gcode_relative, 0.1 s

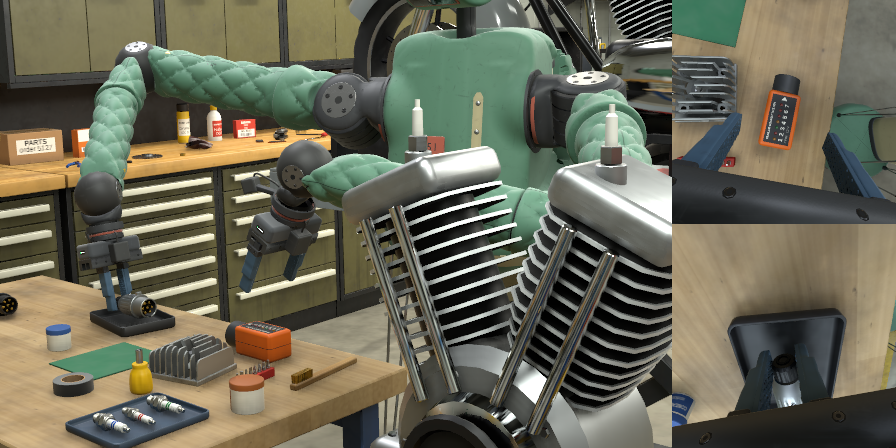R 484 -553 35, 7 21 -97, -94 33 0, 23. L 586 -169 136, -16 -44 -89, -95 32 1, 85. Camera 1997 638 517, -89 -43 -18, -43 90 -3

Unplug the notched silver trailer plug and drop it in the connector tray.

T1 G91 G1 X-0.3 Y-0.1 Z-4.0 A0.0 B0.0 C0.0 S0.0
